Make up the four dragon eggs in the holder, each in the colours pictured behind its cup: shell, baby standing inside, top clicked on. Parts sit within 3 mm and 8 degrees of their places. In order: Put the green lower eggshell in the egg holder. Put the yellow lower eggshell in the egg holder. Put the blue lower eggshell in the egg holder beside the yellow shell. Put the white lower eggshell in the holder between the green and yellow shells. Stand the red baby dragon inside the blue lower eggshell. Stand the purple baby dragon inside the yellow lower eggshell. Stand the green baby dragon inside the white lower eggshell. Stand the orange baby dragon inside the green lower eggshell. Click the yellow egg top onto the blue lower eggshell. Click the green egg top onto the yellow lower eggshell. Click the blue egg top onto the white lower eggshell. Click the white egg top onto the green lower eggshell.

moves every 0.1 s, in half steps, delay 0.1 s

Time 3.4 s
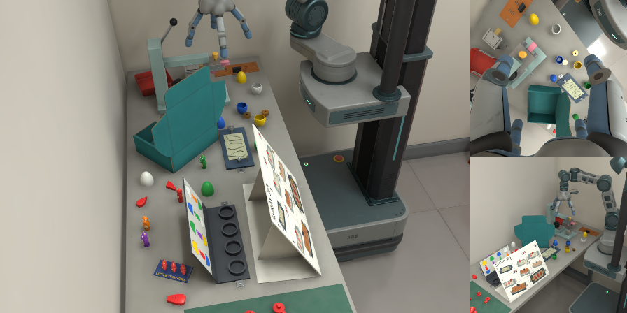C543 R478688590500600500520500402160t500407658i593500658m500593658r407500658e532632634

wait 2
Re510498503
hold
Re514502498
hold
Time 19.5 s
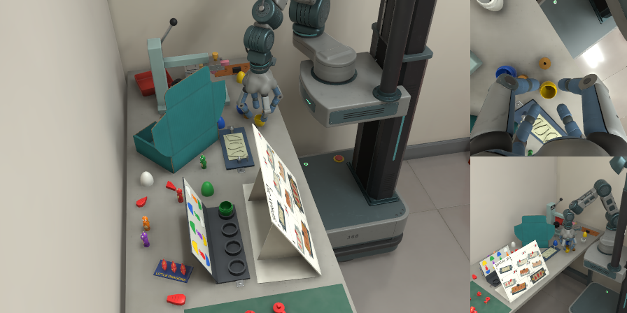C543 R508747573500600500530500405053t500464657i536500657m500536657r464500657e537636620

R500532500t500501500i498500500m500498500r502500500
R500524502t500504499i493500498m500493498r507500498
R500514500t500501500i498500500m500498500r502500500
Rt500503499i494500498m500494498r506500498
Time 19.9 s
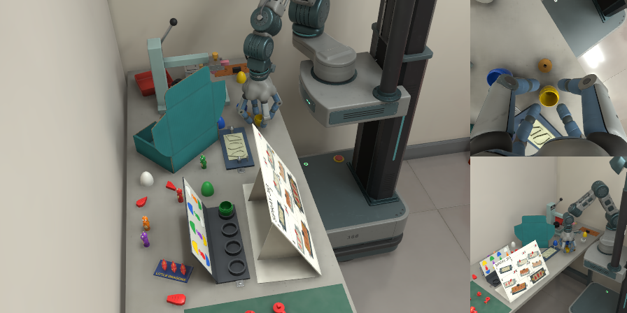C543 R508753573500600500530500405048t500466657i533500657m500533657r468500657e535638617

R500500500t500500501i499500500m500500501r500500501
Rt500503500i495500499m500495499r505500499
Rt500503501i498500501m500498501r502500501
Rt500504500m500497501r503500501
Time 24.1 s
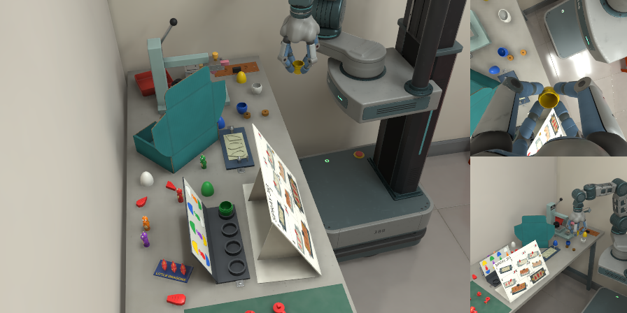C543 R544698565500600500557500418033t500474657i526500657m500526657r475500657e570629632

B434499512
B435499512
B439499511
B444500510
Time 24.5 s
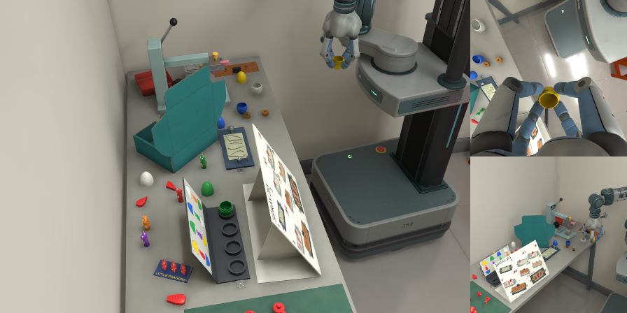C543 R574698570500600500560500420033t500474657i526500657m500526657r475500657e597629638

B450500508
B458500508
B469500508
B480500504
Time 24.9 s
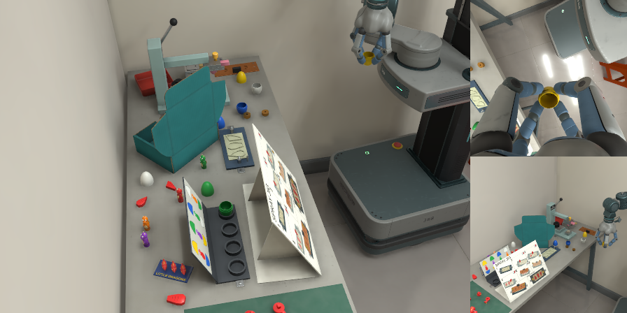C543 R593698573499600500562500421033t500474657i526500657m500526657r475500657e615629642

B491500502
B500500504
B508500511
B515500521
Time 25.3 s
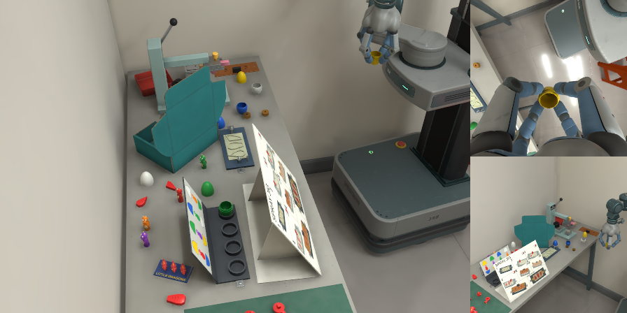C543 R595698572500600500563500422033t500474657i526500657m500526657r475500657e615629642

R498500498500498498500 B521501531
B527501540
B532501547
R500502500 B537502554
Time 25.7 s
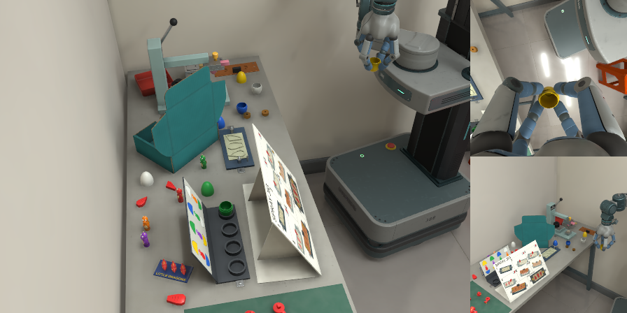C543 R592698560500600500572500430033t500474657i526500657m500526657r475500657e604629631

B542502562
B547503566
B550503571
B552504575
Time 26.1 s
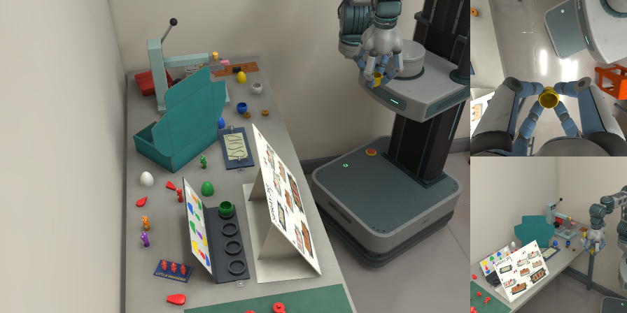C543 R589698539500600500584500446033t500474657i526500657m500526657r475500657e587629611

B554504578
B555504579
B556504579
R502500500 B556504580
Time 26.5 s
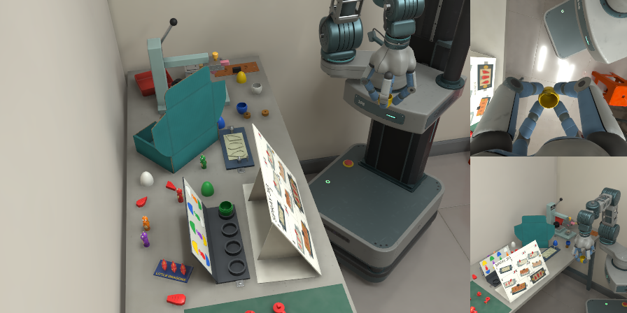C543 R593698513500600500595500468033t500474657i526500657m500526657r475500657e573629582

B555504579
B553504576
B550504572
B547504567
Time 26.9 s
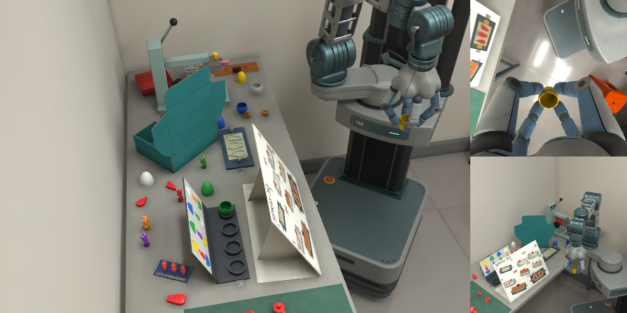C543 R602698489500600501600500492033t500474657i526500657m500526657r475500657e566629552

B543503560
B539503553
B534502547
B528502539
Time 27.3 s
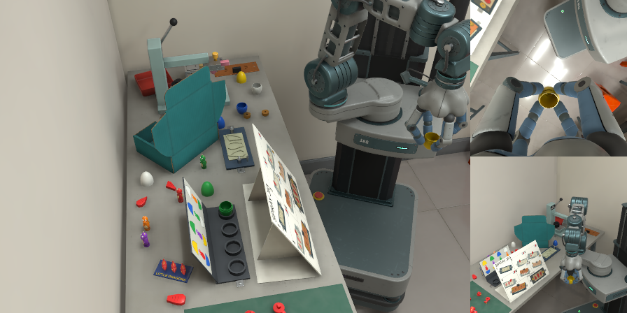C543 R612698473500600501600500509033t500474657i526500657m500526657r475500657e566629529

B522501530
R498498502 B516501522
B510501514
hold
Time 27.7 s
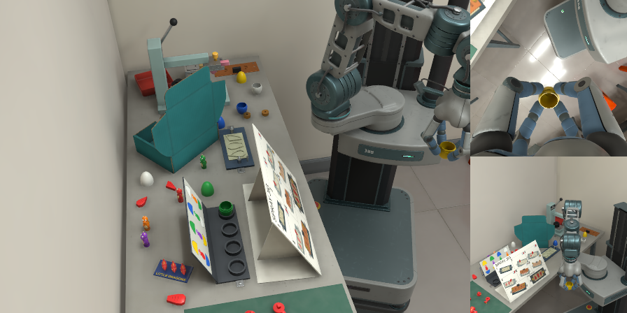C543 R616698467500600501599500516033t500474657i526500657m500526657r475500657e567629520

B501501497
B501501487
B503501477
B504501466
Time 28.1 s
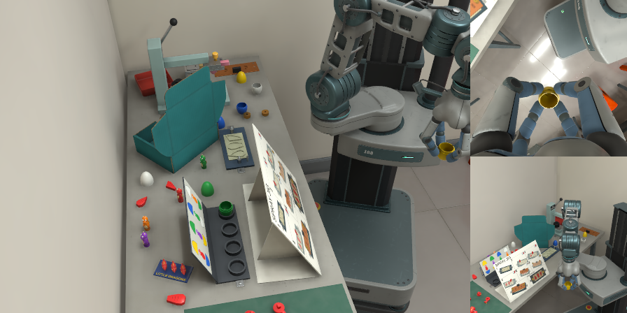C543 R613698466500600500599500513033t500474657i526500657m500526657r475500657e565629520

R498500500 B505501457
R498500500500502500500 B506501448
B508501441
B509500434
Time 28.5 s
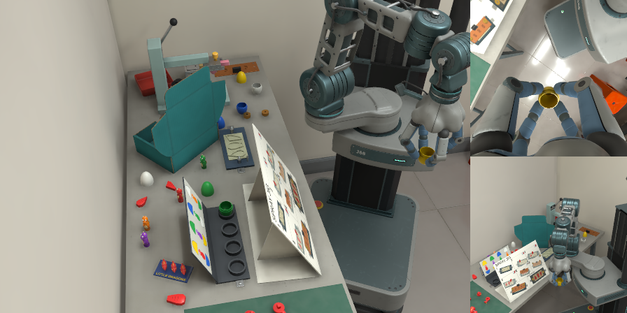C543 R598698462500600500600500497033t500474657i526500657m500526657r475500657e559629523

B509500428
R498500500 B509500422
B510500419
B511500416
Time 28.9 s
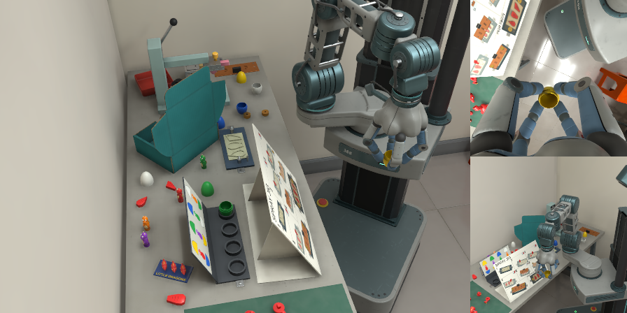C543 R576698461500600500597500475033t500474657i526500657m500526657r475500657e551629529

B511500415
B511500414
B511500416
B511500418
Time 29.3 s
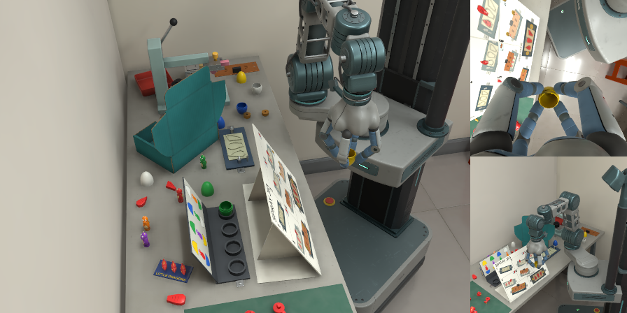C543 R551698466500600500588500453033t500474657i526500657m500526657r475500657e544629537

B510500422
B509500427
B509500433
B508500440
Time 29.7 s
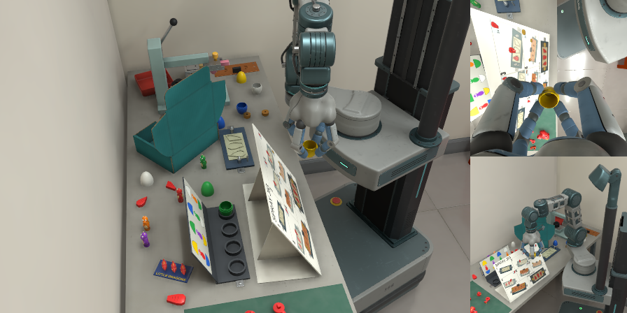C543 R532698475500600500576500435033t500474657i526500657m500526657r475500657e539629546

B507500448
B506501457
B505501467
R502500498 B504501476
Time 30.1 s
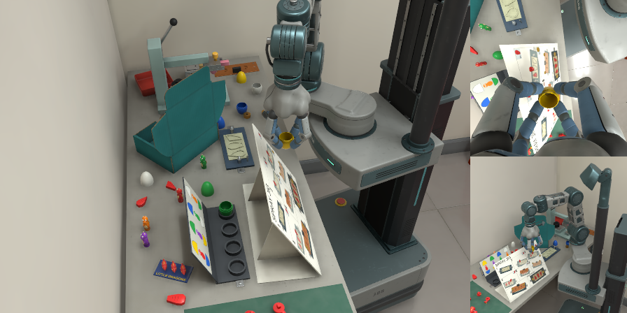C543 R520698482501600500567500426033t500474657i526500657m500526657r475500657e537629552

B502501487
R502500498500498502500
hold
hold
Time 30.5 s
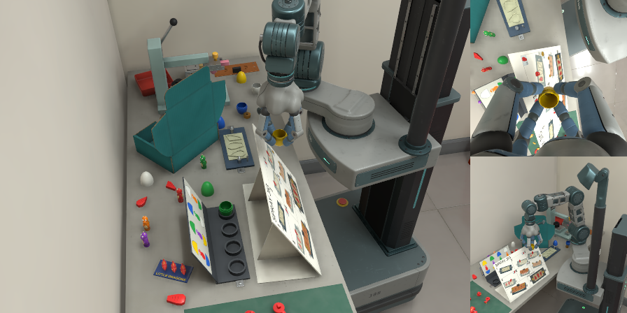C543 R518698483500600500565500424033t500474657i526500657m500526657r475500657e537629553

hold
hold
hold
hold
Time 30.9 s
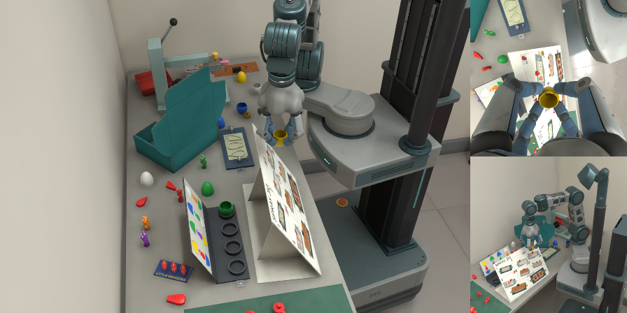C543 R519698483500600500566500425033t500474657i526500657m500526657r475500657e537629553

R481486490 B500500500
R458474479
R436468464500496500500
R423470452500494500500
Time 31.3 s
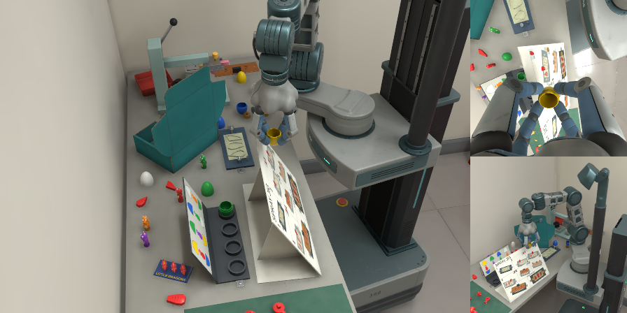C543 R511693479500600500567500425033t500474657i526500657m500526657r475500657e534630548

R418486442500492500500
R421506438500492500500
R429530435500490502500
R437550436500490502500
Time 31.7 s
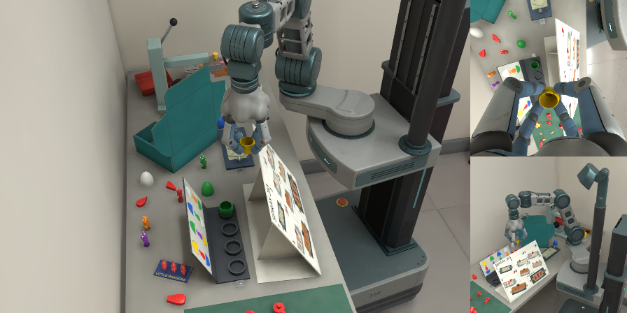C543 R495694467500600500571500430033t500474657i526500657m500526657r475500657e524634532

R451570438500490502500
R463582441498490502500
R478590445498490502500e478536449
R490596450500488500500e481542453
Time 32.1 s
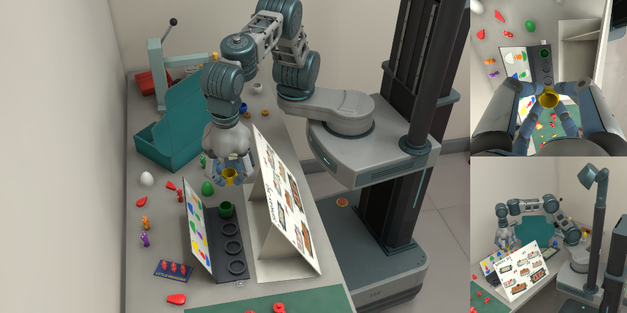C543 R486710454500600500576500435033t500474657i526500657m500526657r475500657e518641519

R501598456500490500500
R505596460498492502500
R510582467498492502500
R509562477498492502500
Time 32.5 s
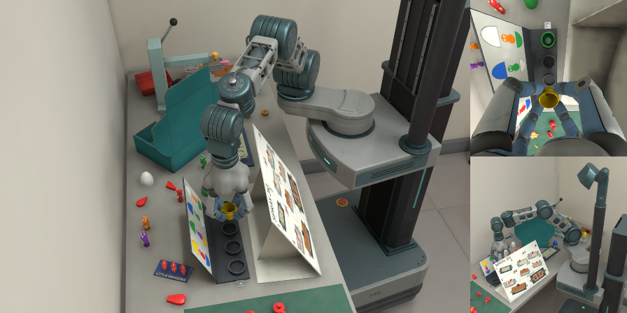C543 R487729446500600501580500440033t500474657i526500657m500526657r475500657e515648510

R508534487
hold
R502500500500500500500
hold
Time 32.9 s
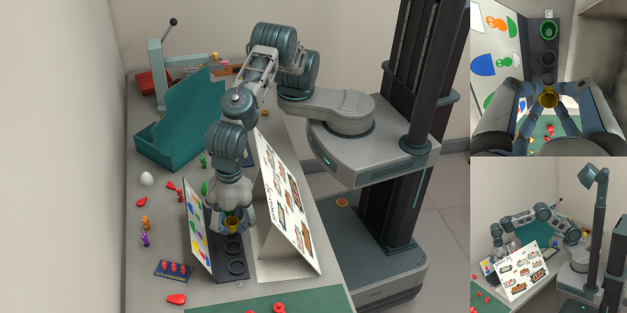C543 R488733444499600500582500442033t500474657i526500657m500526657r475500657e515649509

hold
R500528500
R498556500
R498574500
R500572500
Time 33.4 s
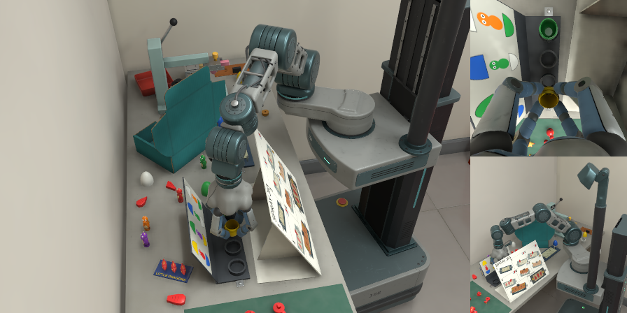C543 R487741444500600500582500442033t500474657i526500657m500526657r475500657e514653506

R500558500
R500538500
R500522502
R500512500
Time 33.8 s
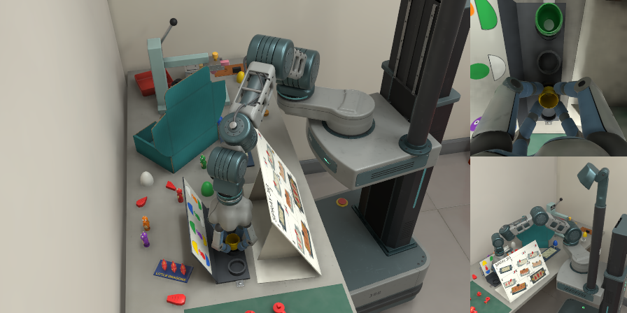C543 R488751444500600500582500442033t500474657i526500657m500526657r475500657e513656504

R500506500
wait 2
Rt500503499i494500498m500494498r506500498
Rt500501500i501500500m500501500r501500500
Rt500498500i502500500m500502500r498500500
Rt500496500i504500500m500504500r496500500
Rt500493500i506500500m500507500r492500500
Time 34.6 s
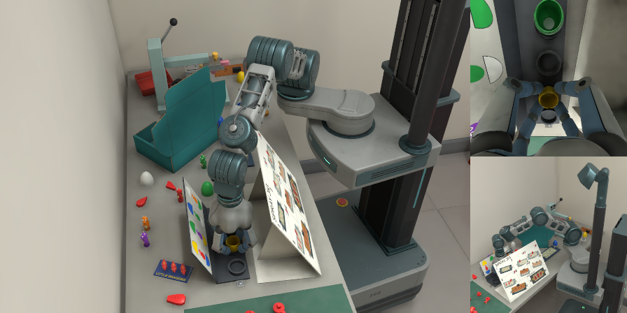C543 R487752444500600500582500442036t500472657i528500657m500528657r473500658e513656504

Rt500493500i506500500m500507500r492500500
Rt500496500i504500500m500505500r495500500
Rm500502500
R500498500
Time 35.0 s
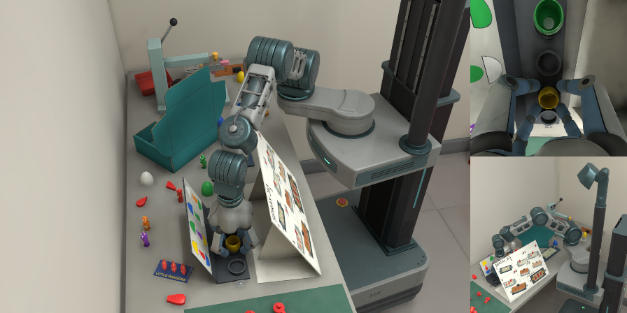C543 R488753444500600500582500442050t500465657i534500657m500535657r466500658e513656504

R500496500
R500484500
R500462500
R497448512e505484523
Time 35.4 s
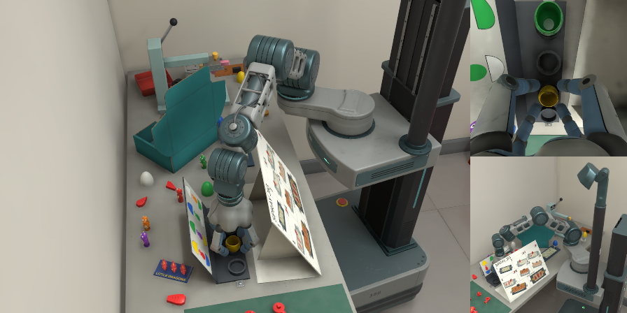C543 R488749444500600500582500442050t500465657i534500657m500535657r466500658e514654505

R492450529
R485452559t500498500i502500500m500502500r498500500
R481452588
R481452610500506500500m500501500
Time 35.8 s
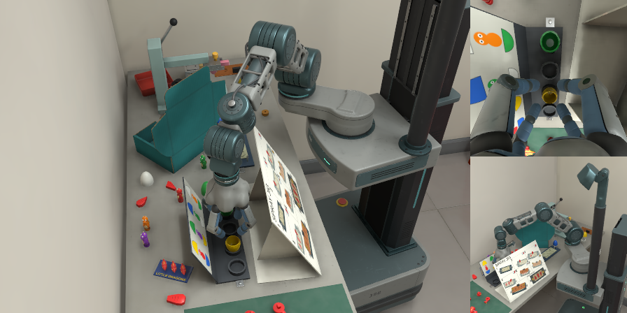C543 R485738455499600500582500442052t500464657i536500657m500536657r464500658e516648516

R479452620500514500500
R483454623502520498500
R487456623502524498500
R491458626500528498500
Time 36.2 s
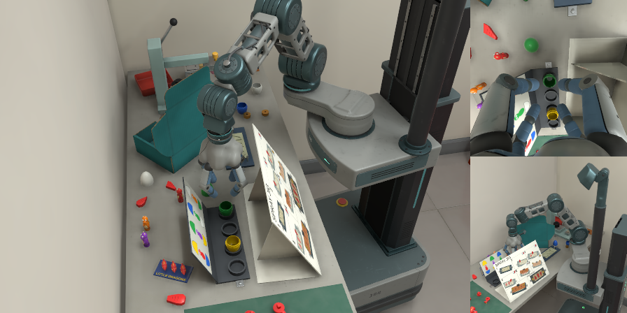C543 R481729481499600500573500432053t500464657i536500657m500536657r464500658e521639537

R495458626500530498500
R503460627502532498500
R511462626502534500500
R521464625502536500500
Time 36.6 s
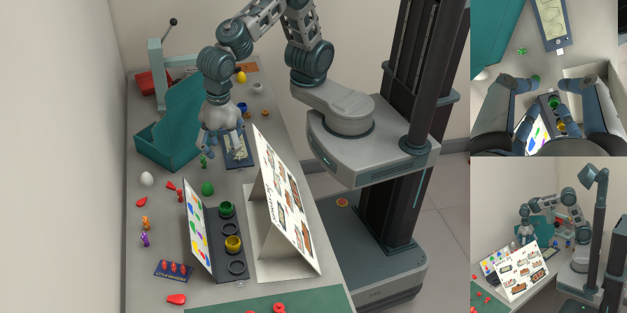C543 R482720508499600499556500417053t500464657i536500657m500536657r464500658e531632556

R529466624502538498500
R539470624502538498500
R550474621502538498500
R556480620502538500500
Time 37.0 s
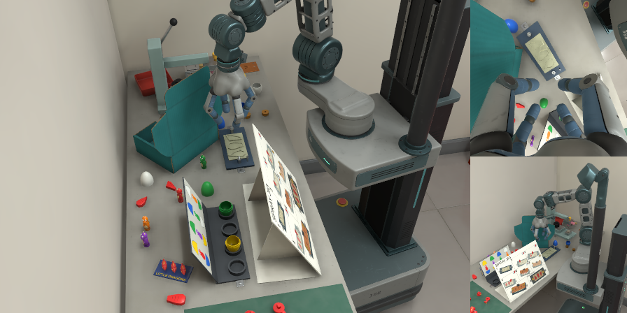C543 R490714534499600500531500405053t500464657i536500657m500536657r464500658e548628573

R561488616500538498500
R561500616500538498500
R555512613502536498500
R539528608502532498500
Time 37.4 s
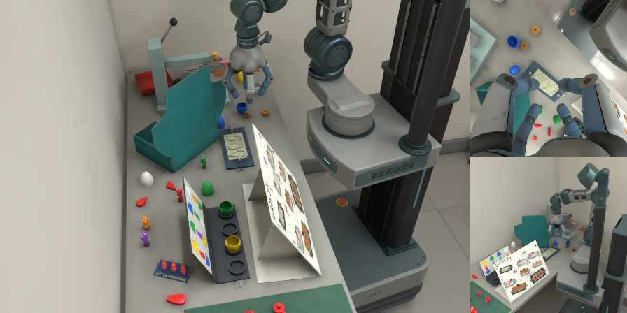C543 R502713558499600500504500400053t500464657i536500657m500536657r464500658e568628583

R518542601502530498500
R495558594502528500500
R475572590502526500500
R462584582500520500500
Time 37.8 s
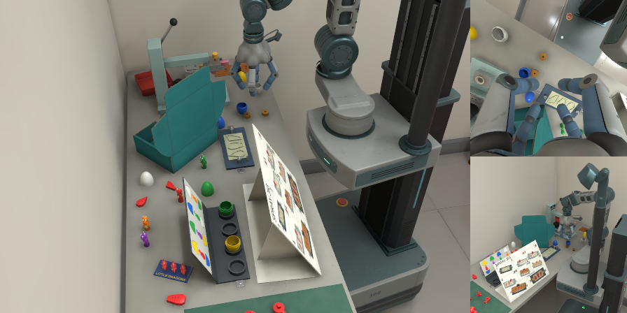C543 R503725578500600500484500401053t500464657i536500657m500536657r464500658e568628582

R451592573502512500500e410516511
R453586553502506500500
R468574532
R478550515
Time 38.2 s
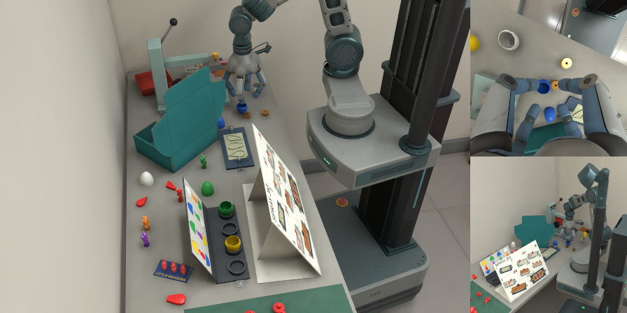C543 R495743590501600500477500403053t500464657i536500657m500536657r464500658e550632585

R489522505
hold
hold
hold
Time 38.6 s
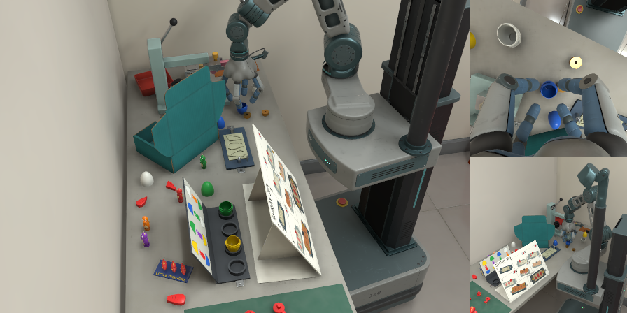C543 R494745591500600500478500403053t500464657i536500657m500536657r464500658e547633585

R500512498
R500524498
R500532500
R500534500t500503500i497500500m500497500r503500500
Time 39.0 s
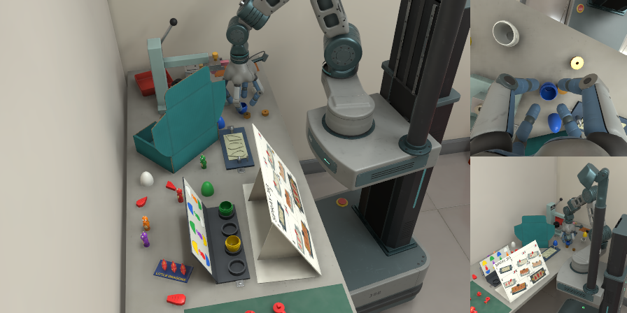C543 R494750591500600500478500403053t500464657i536500657m500536657r464500658e545634585

R500528500t500502500i496500499m500495499r505500499
R500518500t500503500i497500500m500497500r503500500
R500508500i497500499m500496499r504500499
Ri500500501m500501500r500500501
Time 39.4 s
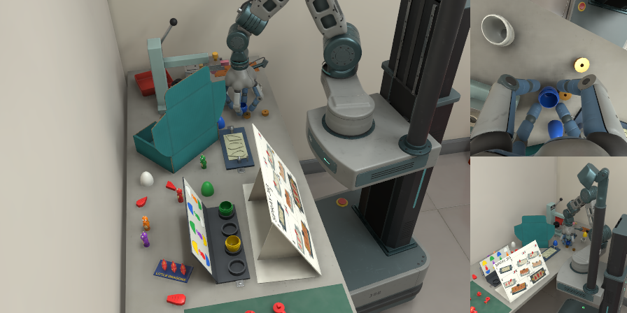C543 R494754591500600500478500403046t500467657i533500657m500532657r468500657e542635585

Rt500502500i497500500m500496499r504500499
Rt500503501i497500501m500497501r504500501
Rt500504500i496500500r505500500
Rt500504500i496500500m500497500r504500500
Rt500505500i495500500m500495500r505500500
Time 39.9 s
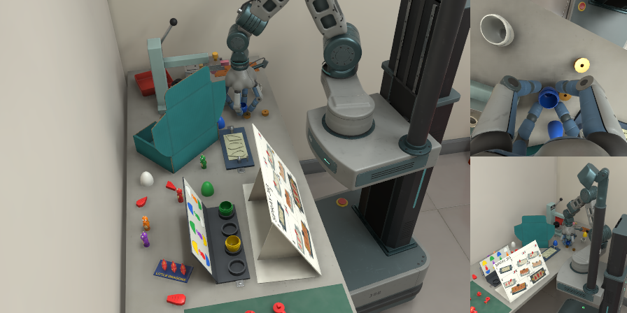C543 R494754591500600500478500403040t500470657i530500657m500529658r472500658e542635585

Rt500504500m500495500r505500500
Rt500504500i501500500m500495500r500500499
Rt500502499i496500498m500496498r505500498
Rt500505498i491500496m500492496r509500496
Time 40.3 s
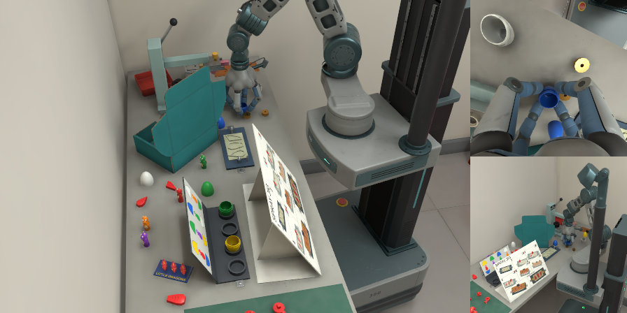C543 R494754591500600500478500403034t500473658i528500658m500526658r473500658e542635585

Rt500507496i486500494m500488494r513500494
Ri488500495r512500495
hold
hold
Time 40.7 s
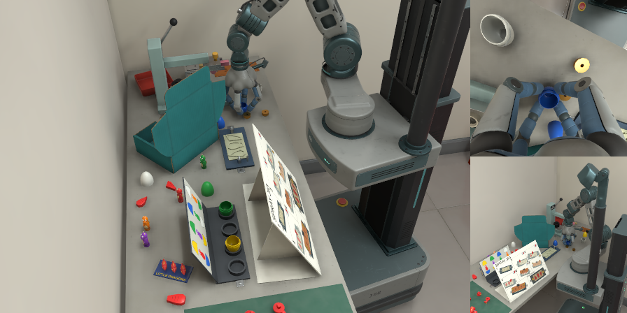C543 R494754591500600500478500403032t500474657i527500657m500525657r475500657e542635585

R498470500
R500440498
R512418487500494502500
R525410473500490500500
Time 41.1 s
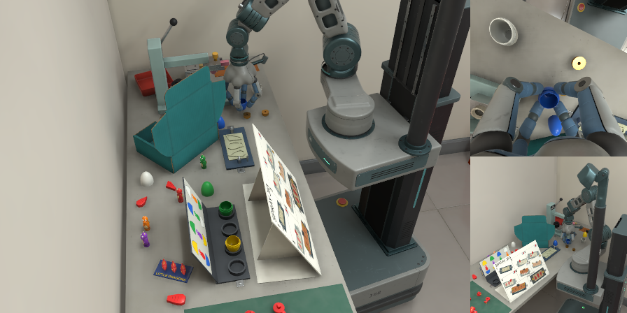C543 R494746590500600500478500402032t500474656i527500657m500525657r475500657e550632584

R536402450500486500500
R539398430500482498500
R531400413500480498500
R520408402498478498500
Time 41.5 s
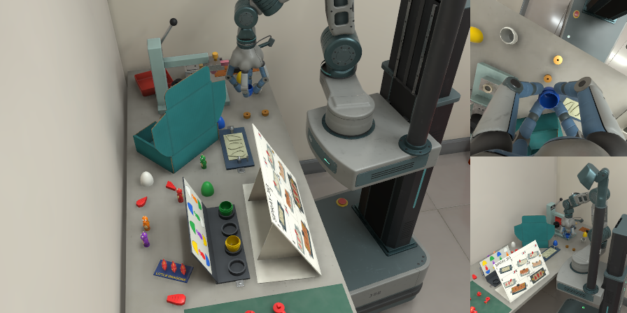C543 R501725579499600501489501401032t500474656i527500657m500525657r475500657e568628582

R505420390498476498500
R492432380498476498500
R477446372500474498500
R467458369500474498500
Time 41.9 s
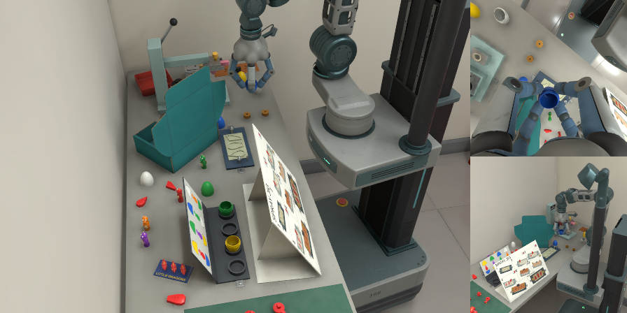C543 R501709556499600501505501400032t500474656i527500657m500525657r475500657e565628582

R462472368498472498500
R460482368498472498500
R458490368498472500500
R458496366498470500500
